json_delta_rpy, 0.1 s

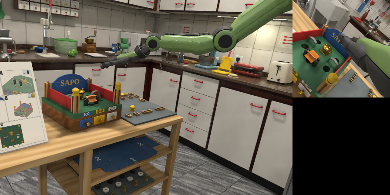R 708 -313 1007, 17 -1 -98, 93 -34 17, 26, tips 59 103 74, 26 141 100, 5 146 109, -17 138 104. Base. Camera 604 718 1225, -3 -96 -28, -99 -1 12

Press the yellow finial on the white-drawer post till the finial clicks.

{"arm": {"grip": 0.00, "thumb": {"thumb_x": -8.3, "thumb_y": -14.7, "thumb_z": 4.3}, "index": {"index_x": -1.4, "index_y": -31.7, "index_z": 4.6}, "middle": {"middle_x": 0.9, "middle_y": -39.4, "middle_z": -14.6}, "ring": {"ring_x": 2.5, "ring_y": -40.3, "ring_z": -3.3}}}
